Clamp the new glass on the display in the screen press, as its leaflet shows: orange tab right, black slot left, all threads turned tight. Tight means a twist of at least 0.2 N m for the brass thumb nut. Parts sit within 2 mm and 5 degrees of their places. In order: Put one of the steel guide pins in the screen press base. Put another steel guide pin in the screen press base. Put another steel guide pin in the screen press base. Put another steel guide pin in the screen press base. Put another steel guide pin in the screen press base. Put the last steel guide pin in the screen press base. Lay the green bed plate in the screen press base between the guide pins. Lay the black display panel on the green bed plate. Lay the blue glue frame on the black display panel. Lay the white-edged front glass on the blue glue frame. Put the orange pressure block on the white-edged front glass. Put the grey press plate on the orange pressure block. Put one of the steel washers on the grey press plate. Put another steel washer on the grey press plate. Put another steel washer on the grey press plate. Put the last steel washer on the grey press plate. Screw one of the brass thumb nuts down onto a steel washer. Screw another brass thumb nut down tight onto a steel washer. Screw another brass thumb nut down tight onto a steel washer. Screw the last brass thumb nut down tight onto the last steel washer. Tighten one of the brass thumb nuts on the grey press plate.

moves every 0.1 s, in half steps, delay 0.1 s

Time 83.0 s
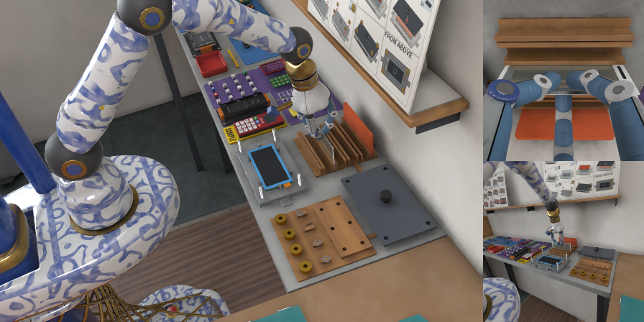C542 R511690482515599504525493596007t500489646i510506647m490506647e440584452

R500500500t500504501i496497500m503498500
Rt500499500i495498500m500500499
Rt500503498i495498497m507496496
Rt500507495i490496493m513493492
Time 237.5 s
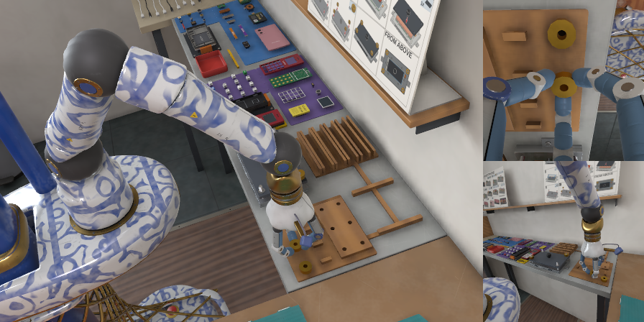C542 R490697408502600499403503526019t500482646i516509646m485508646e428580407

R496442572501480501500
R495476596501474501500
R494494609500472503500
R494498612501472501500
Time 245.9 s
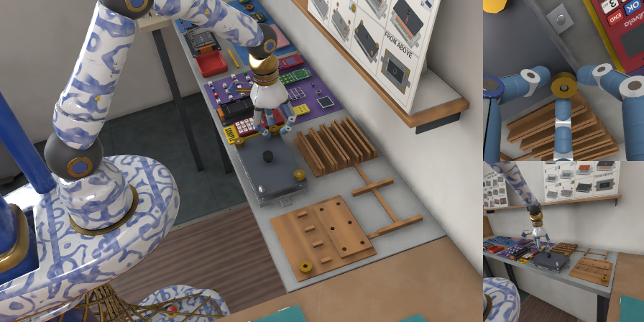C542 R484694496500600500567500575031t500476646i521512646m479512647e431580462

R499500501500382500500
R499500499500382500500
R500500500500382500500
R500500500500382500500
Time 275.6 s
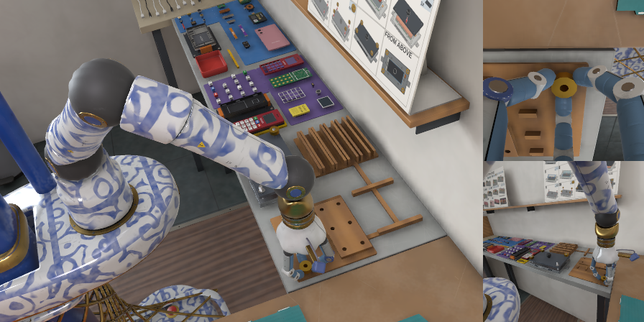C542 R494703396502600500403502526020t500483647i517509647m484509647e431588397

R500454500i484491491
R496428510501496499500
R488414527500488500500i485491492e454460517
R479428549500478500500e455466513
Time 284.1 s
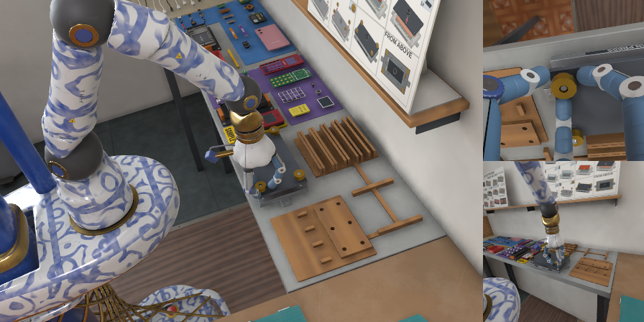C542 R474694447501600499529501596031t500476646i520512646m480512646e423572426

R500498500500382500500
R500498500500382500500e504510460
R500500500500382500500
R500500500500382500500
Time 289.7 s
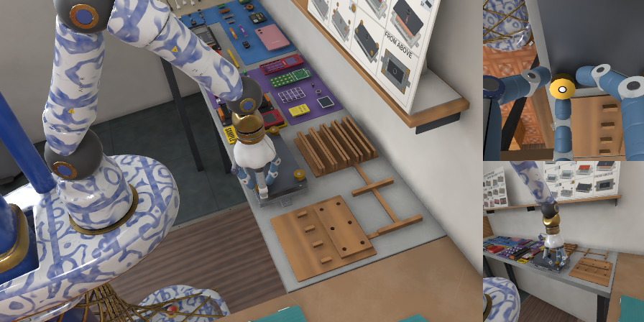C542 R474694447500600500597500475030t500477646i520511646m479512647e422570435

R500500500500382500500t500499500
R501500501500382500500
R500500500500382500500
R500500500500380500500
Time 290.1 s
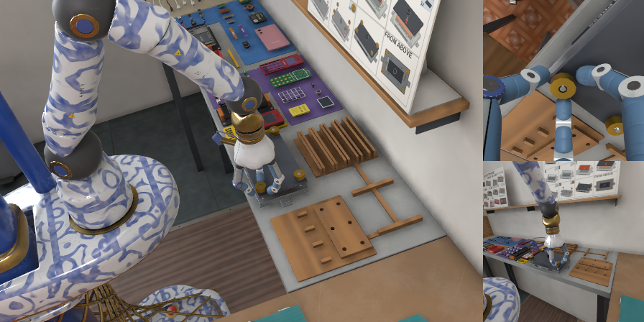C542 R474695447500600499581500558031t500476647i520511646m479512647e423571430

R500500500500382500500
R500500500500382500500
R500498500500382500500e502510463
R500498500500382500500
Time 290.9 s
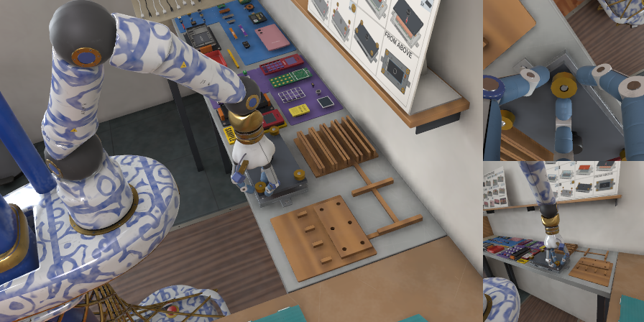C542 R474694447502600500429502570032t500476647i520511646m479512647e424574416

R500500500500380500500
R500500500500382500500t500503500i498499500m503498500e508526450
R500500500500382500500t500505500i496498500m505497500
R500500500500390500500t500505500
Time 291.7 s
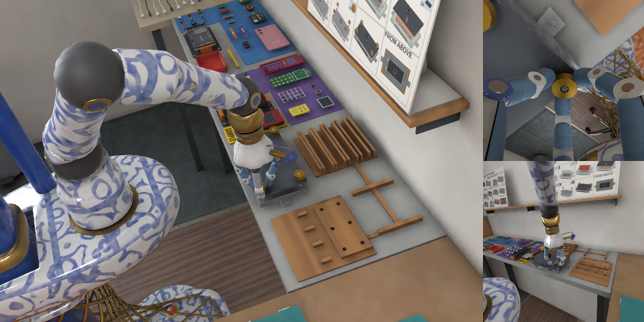C542 R474694447502600500413502450021t500482647i516510647m483509648e427583401

R500500500500508500500t500510495i487492492m515493491
R500500500500550500500
R500500500501594499500t500507497i490494495m512495494
R500498500499616499500m511495495
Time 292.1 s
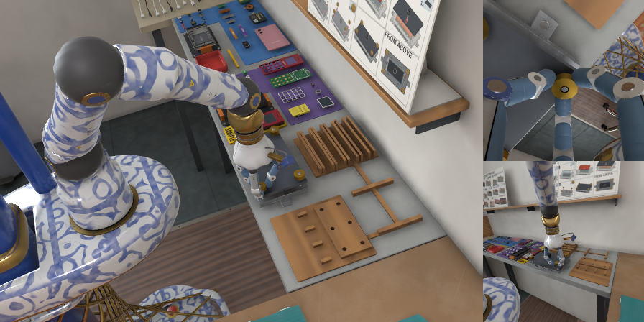C542 R474694447502600500404502472019t500483646i516509646m485508646e427581402

R500498500500618500500t500508496i487494494m512494494
R500500500500620500500t500510496i485493493m513493493
R499498499500620500500t500510495i484493492e494482538
R500498500500620500500i485493492
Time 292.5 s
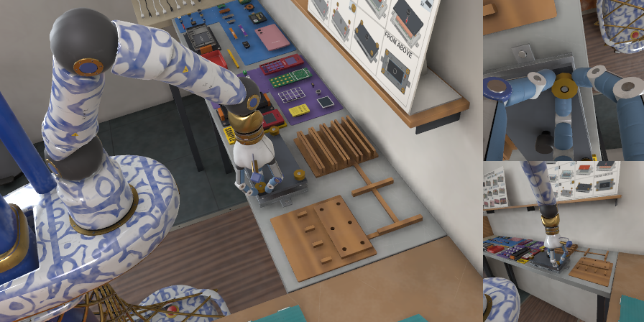C542 R474695447502600500417502556019t500483646i516509646m485508646e425576413

R500500500500618500500
R500500500500620500500
R500498500500618500500
R500498500500620500500
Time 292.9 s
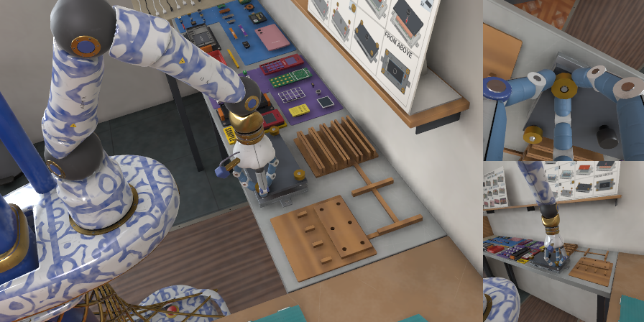C542 R474695447501600499489501599019t500483646i516509646m485508646e424573421

R500500500500620500500
R500498500500620500500
R501498501500618500500
R501500501500618500500
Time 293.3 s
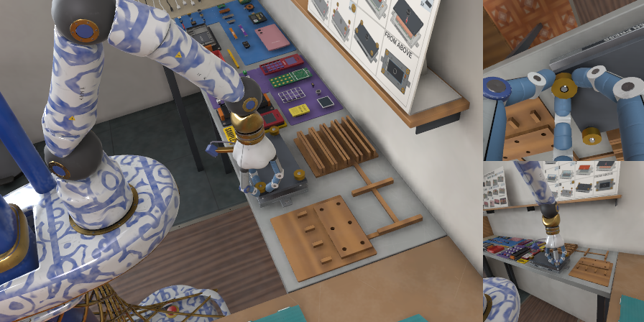C542 R474695447500600499570500571019t500482646i516509646m485508646e423571428

R501498501500618500500e499498518
R501498501500620500500
R501500501500620500500
R501498501500618500500
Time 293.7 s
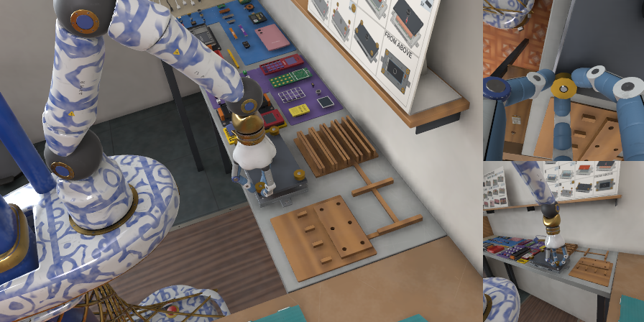C542 R474695447500600500600500492019t500482646i516508646m484507646e423571433

R501498501500618500500
R501498501499618499500
R501498501499618499500
R503498500500620500500
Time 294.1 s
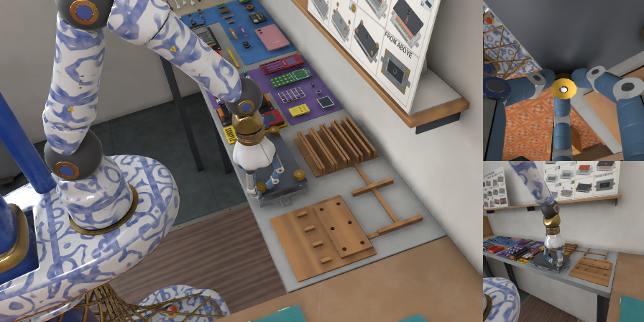C542 R474695447500600501558501418019t500482646i515509646m484507646e422570438

R503498500500618500500i486493493m515494492
R501498499499618499500
R501498499499620499500e495500517
R501498499499620499500
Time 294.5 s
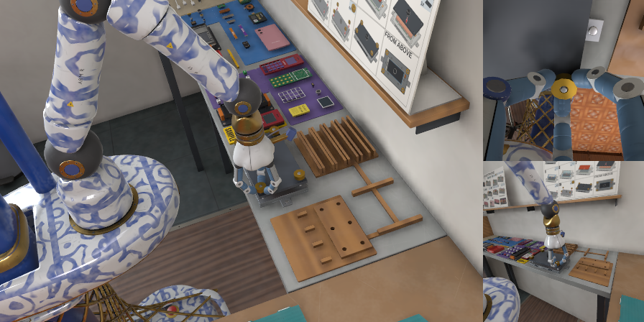C542 R474695447501600501475501403019t500483646i515509646m484508646e421570443

R501498499499612499500t500508497i490495495m512495495
R501498499500568500500t500503499i496498498m504498498
R501498499500514500500t500499500i501500500m499500500
R501498499500454500500t500498500i501500500m499500500
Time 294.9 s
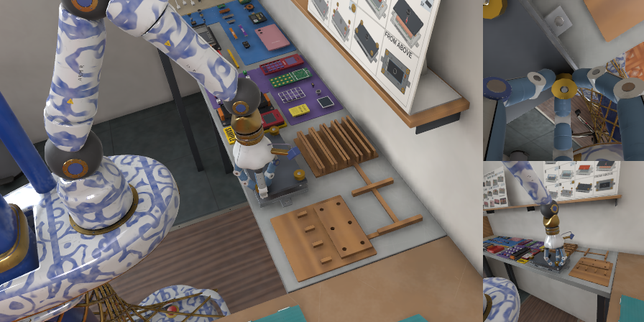C542 R474695447501600501423502437021t500482646i516509646m483508647e421570446

R500500500500406500500t500498500i502501500m499501500
R500500500500384500500t500498500i502501500m499502500
R500500500500380500500t500498500i502501500m499502499
R500500500500380500500m499501499
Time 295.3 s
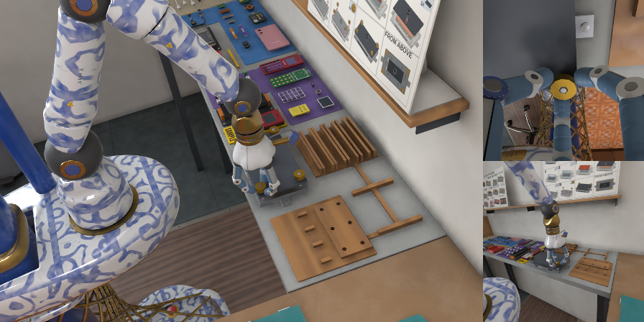C542 R474695447501600501478501402026t500479646i518511646m481509647e421570443

R500500500501380501500t500499500m499501500
R500500500500380503500t500499500m499501500
R500500500500382500500t500498500i501500500m499501500e505502472
R499500499500382500500i501501500m499501500
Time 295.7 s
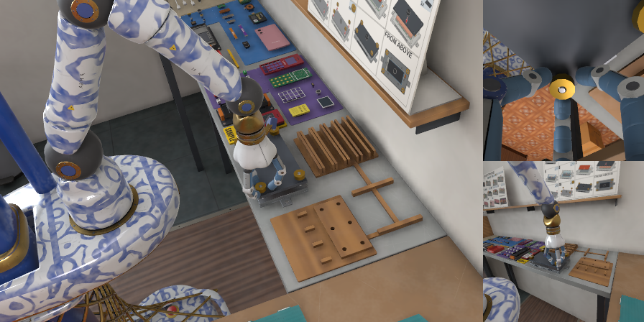C542 R474695447500600501561501421029t500478646i519511646m480510646e422570439

R499500499501382501500i501501500m500501500
R499500501501382501500
R500500500500382500500i501500500m500501500
R500500500500380500500
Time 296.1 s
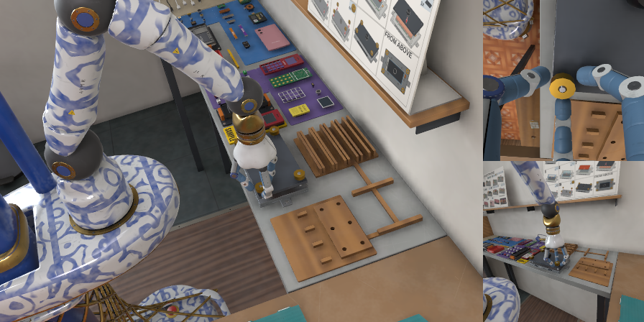C542 R474695447500600500600500496031t500477646i520512646m479511646e423570434

R500500500500382500500
R500500500500382500500
R500500500500382500500e502506469
R500500500500382500500
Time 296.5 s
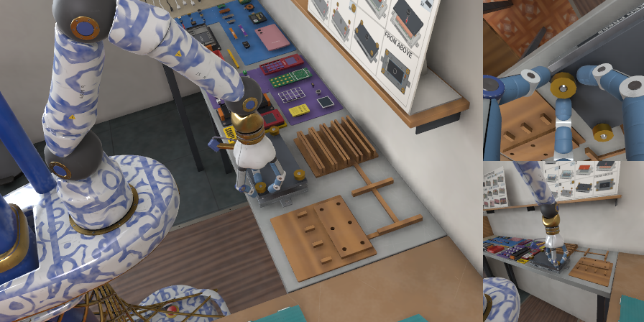C542 R474695447501600499567500574031t500477646i521512646m479512646e423571429

R499500499500382500500
R500498500500382500500
R500498500500382500500
R500500500499382501500
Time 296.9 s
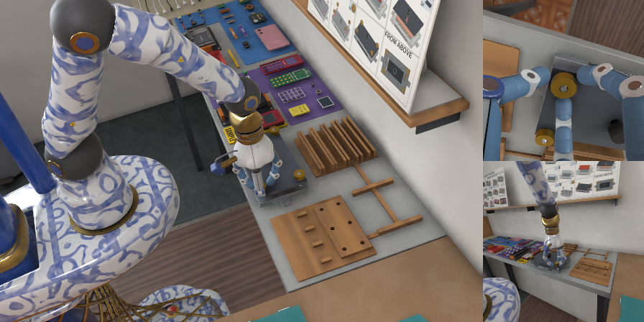C542 R474695447502600499486501599031t500477646i521512646m479512646e423572422

R500500500499382501500e506514459
R500500500500382500500
R500500500500382500500
R499500501500382500500
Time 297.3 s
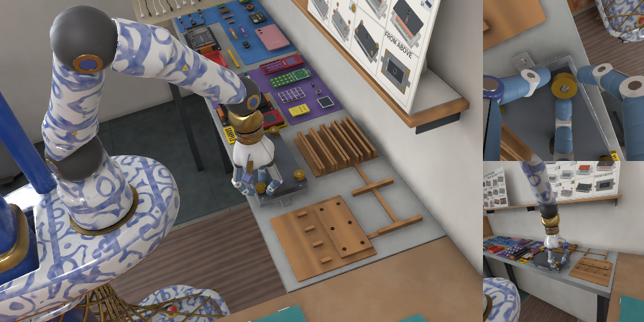C542 R474695447502600499415502553031t500477646i521512646m479512646e425575414

R501500501500382500500t500501500i498499500m502499500
R500500500500380500500t500507500i496498500m504498500
R500500500500390500500t500504500e511532447
R500500500500430500500t500504500i496498500m504498500
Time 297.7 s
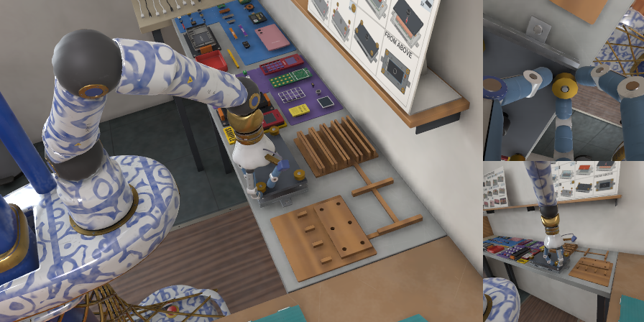C542 R474695447502600500405502469026t500480646i519511646m482511646e426580405

Rt500504500i501500500m504498500
Ri501500500m500499500
Rt500501499i495497498m504498498
R500500500500508500500t500506497i489494495m510494495
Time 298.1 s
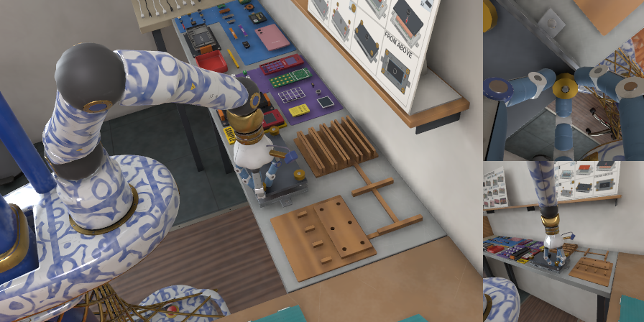C542 R474694447502600500413502450023t500483647i518510647m483510647e427583400

R499500501500548500500t500510495i485491493m515491492
R499500501500592500500t500509496i488493494m513492493
R500500500500616500500t500507497i489496495m510493495
R500500500501620499500t500508496i487497494m510492494
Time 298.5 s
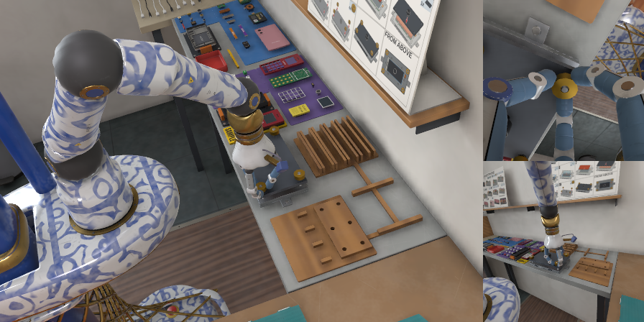C542 R474695447502600500400502492019t500483646i517507646m485510646e426580404

R500500500501620499500t500510495i485496493m511491493
R500500500500618500500i484496493m512490493
R500500500500620500500
R500500500500618500500
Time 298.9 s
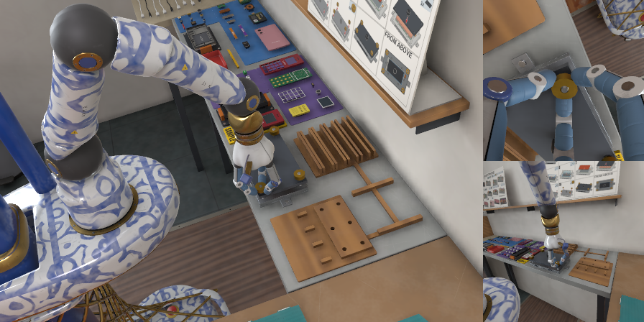C542 R474695447502600499431502572019t500483646i517508646m485509646e425575415

R500500500500620500500
R501500501500618500500
R501500501500620500500
R501500501500618500500
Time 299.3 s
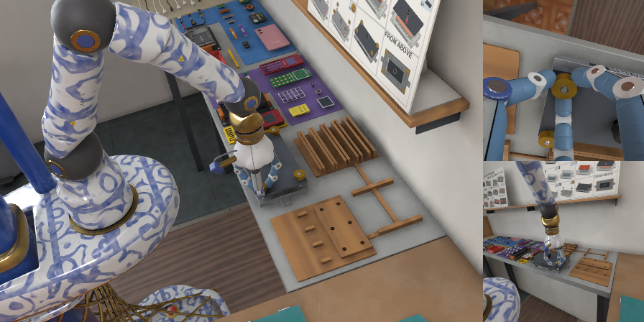C542 R474695447501600499511501599019t500483646i516508646m485509646e424572423

R501500501500620500500e499496521
R501500501500620500500
R503500500500620500500
R503500500500618500500
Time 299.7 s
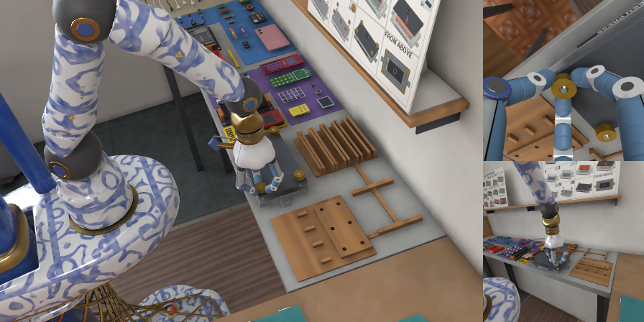C542 R474695447500600499584500555019t500483646i516508646m484508646e423571429

R503500500500618500500t500511495i486497494
R503500500500620500500
R503500500500620500500
R501500499499618499500
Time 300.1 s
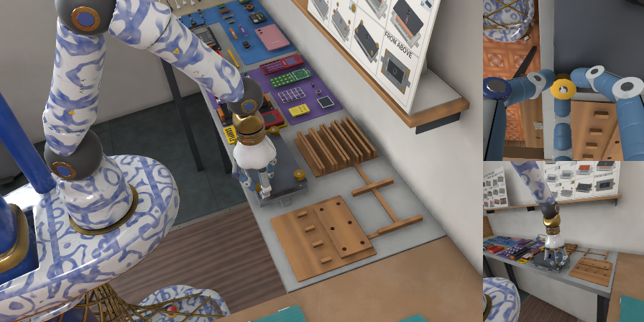C542 R474695447499600500596501471019t500482646i515508646m484508646e423571434

R501500499499618499500
R501500499499620499500
R501500499500620500500
R501498499500620500500e496500516
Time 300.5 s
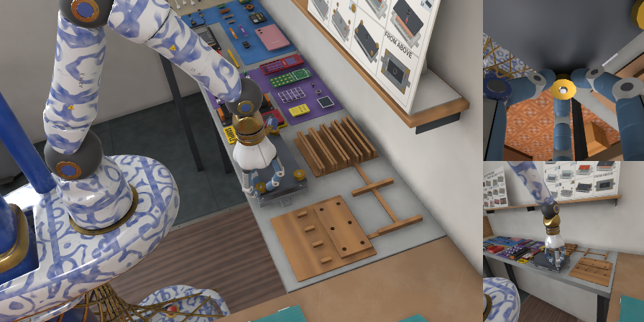C542 R474695447500600501538501408019t500483646i515508646m483508646e422570439

R501498499499618499500
R499500499499618499500
R499498499499618499500
R499498499500610500500t500508496i490497496m511493494
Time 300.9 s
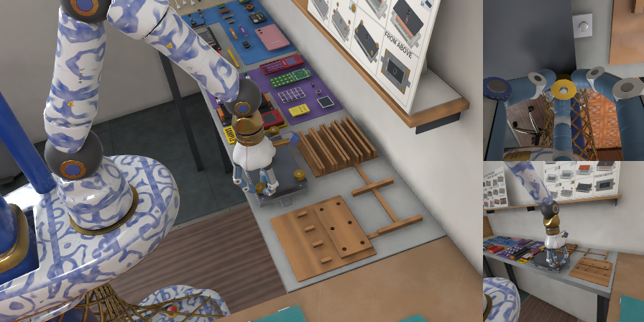C542 R474695447501600501454501411019t500483646i515509646m483508646e421570444

R500498500500570500500t500503499i497499499m504497499
R500498500500514500500t500499500i500501500m499500500
R500500500500452500500t500498500i500501500m498500500
R500500500500406500500i501501499m498500499
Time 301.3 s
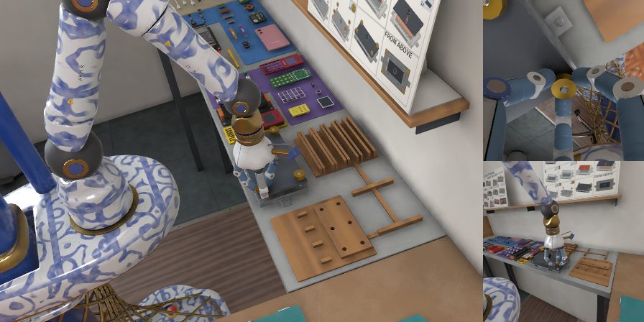C542 R474695447501600501427502432022t500481646i517509646m482509647e421570447

R500500500500386500500t500498499i502501499m498501499
R500500500500382500500t500497500m498502500
R500500500500380500500i502501500e505500472
R500500500501380501500
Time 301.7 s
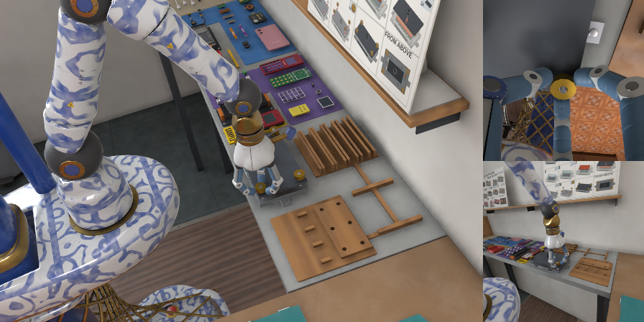C542 R474695447501600501500501400027t500479646i518510645m480510646e422570443

R500500500501382501500t500499500i502501500m499501500
R500500500500382500500t500499501i502501501m500501500
R500500500500382500500m500501500
R499500499501382501500t500499500
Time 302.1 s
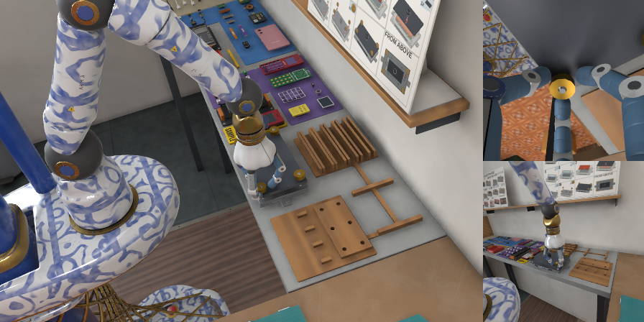C542 R474695447500600500577500436030t500477647i520511646m479511646e422570437

R499500499501380501500t500499500
R500500500500382500500
R500500500500382500500e503504473
R500500500500382500500
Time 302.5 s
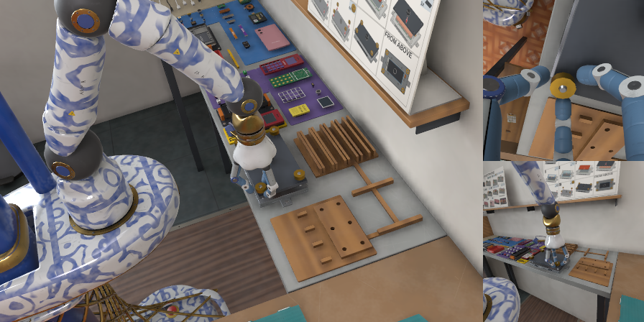C542 R474695447500600500598500518031t500476647i521512647m479512646e423571433

R500498500500382500500
R500500500500382500500
R500500500500380500500
R500500500500382500500
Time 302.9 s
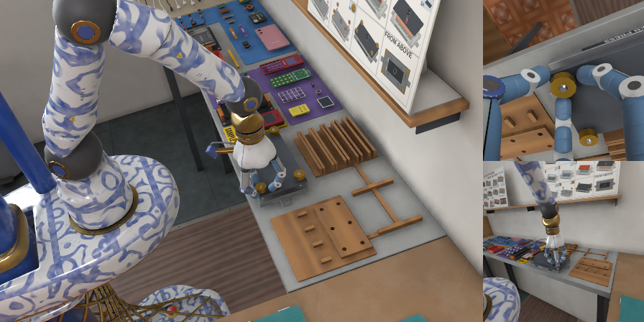C542 R474695447501600499549500587031t500476647i521512647m479512646e423571427

R500498500500382500500e503508465
R500500500500380500500
R500500500500382500500
R499500501500382500500
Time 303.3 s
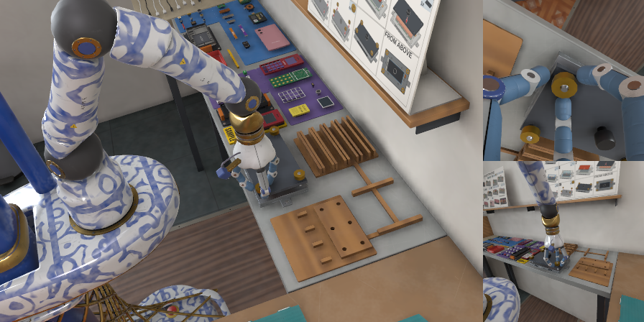C542 R474695447502600499465501594031t500476647i521512647m479512646e424573420

R500500500500382500500
R500500500500382500500e505520453
R500500500500382500500
R500500500500382500500t500503500i498499500m502499500
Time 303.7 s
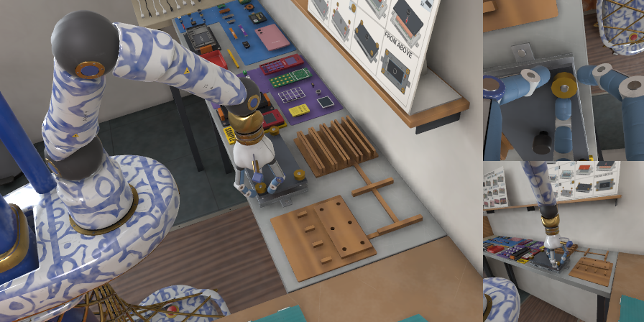C542 R474695447502600500406502533032t500476647i521512647m479512646e425576412

R500500500500380500500t500505500i496498500m504498500
R500500500500390500500t500505500i496498500m504498500
R500500500500430500500t500505500i496498500m504498500
R501500501500474500500t500505500i499500500m502499500
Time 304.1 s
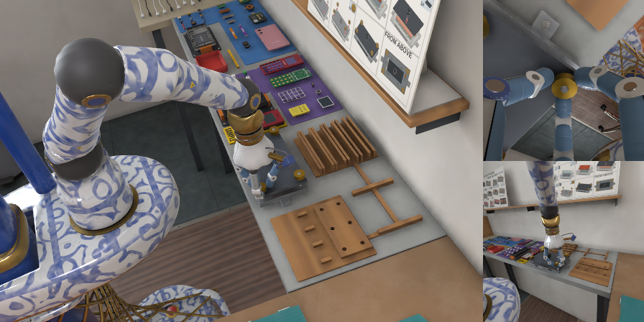C542 R474695447502600500411502454024t500481647i518511647m482510647e427582402

Rt500503499i496497498m504498498
R500500500t500506497i491493495m509495495
R500500500500506500500t500509495i485490492m515492492
R500500500500538500500t500511494i484489491m516491491
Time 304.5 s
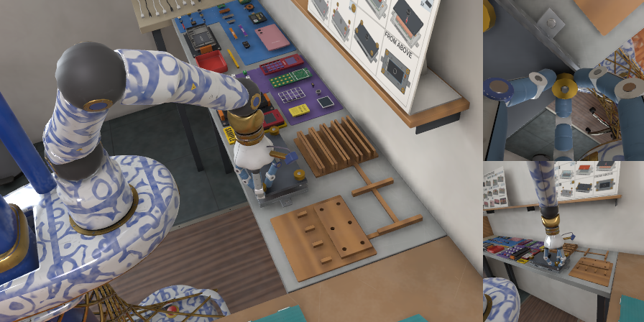C542 R474695447502600500413502450021t500483646i516511646m484509646e427583401

R500498500500572500500t500511494i484489491
R500498500500590500500t500512494i483489490m516489491
R500498500501594499500t500511494i483492491m514489492
R500498500500592500500t500512494i481492490m514487491
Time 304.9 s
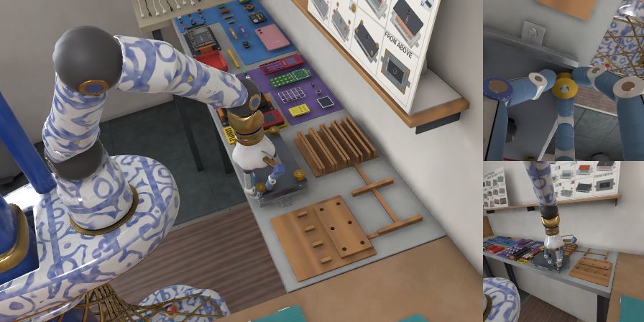C542 R474695447502600500400502500019t500484646i517508646m486511646e426579406

R501498499500592500500i480493490m513487491e495484531
R501498499500592500500t500512494i481494490m512488492
R499498499500592500500i480493490
R499498499500578500500t500514493i478492488m515486490
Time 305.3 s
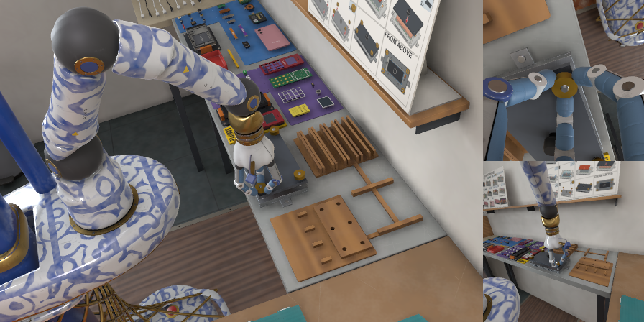C542 R474695447502600500422502562019t500483646i517508646m486510646e425576413

R499498499500562500500t500512494i481494491m512488492
R500498500500554500500t500513494i480494490m513487491
R500498500500550500500t500515492i478493488m515485489
R499498499500550500500t500516491i475492486m517484488
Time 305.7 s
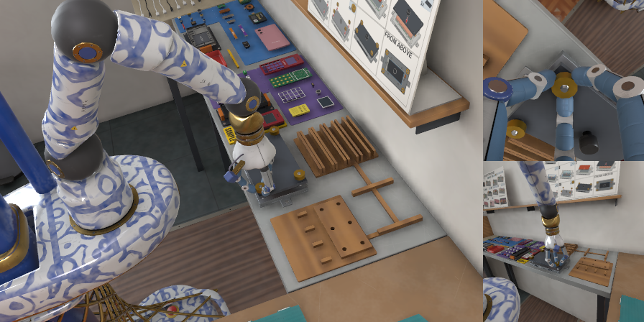C542 R474695447502600500458501591019t500483646i517508646m486510646e424574418

R499498499500552500500t500517491i474492485m518484487
R499498501500552500500m518483487
R499498501500550500500i473492485
R499498501500538500500
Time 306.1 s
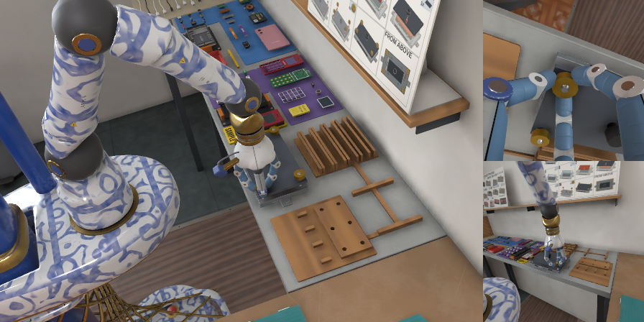C542 R474695447502600499494501600018t500484646i518507646m486508645e424573422

R499498501500526500500
R497498500500520500500t501517491i472495485m516485488
R497498500500518500500
R497498503500518500500
